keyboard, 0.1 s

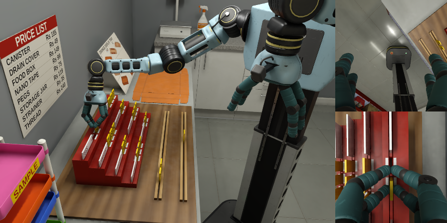R -264 600 889, -2 92 -39, -100 0 5, 0, tips 19 -7 130, 19 7 130, -19 9 130, -19 -9 131. L 210 282 473, 0 100 0, -73 0 68, 112, tips 19 66 131, 19 -66 131, -19 -66 131, -19 66 131. Base. Camera 774, 2 51 86, 100 -4 0

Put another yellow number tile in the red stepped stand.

R> r3 z14 thumb 0 -2 1 index 0 2 1 middle 0 2 1 ring 0 -2 1
